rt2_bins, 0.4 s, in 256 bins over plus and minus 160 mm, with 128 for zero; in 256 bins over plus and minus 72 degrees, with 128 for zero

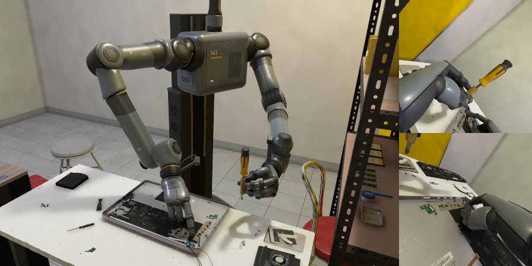R 480 -461 7, 27 -5 -96, 84 -47 26, 0, tips 35 77 95, 30 110 121, 6 40 65, -13 37 60. L 567 -310 121, -22 -98 -1, -98 22 0, 8, tips 17 -33 124, 25 -59 125, 6 -58 124, -14 -43 57. Camera 1070 -865 582, -73 57 -38, 61 79 1

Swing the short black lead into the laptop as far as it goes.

0 128 130 128 128 128 128 255 128 128 128 128 127 128 128 128 128 128 128 128 128 128 128 128 128 128 255 128 128 128 128 128 128 128 128 128 128 128 128
